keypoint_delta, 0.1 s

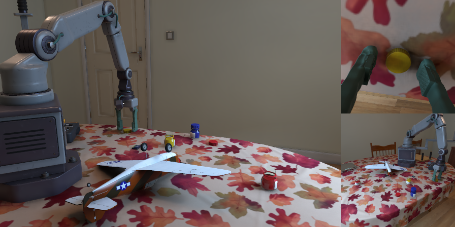R -179 332 1082, 1 100 0, -92 1 40, 53. Camera 1115, 0 25 97, 100 0 0

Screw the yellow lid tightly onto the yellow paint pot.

R500505500500500500500500500
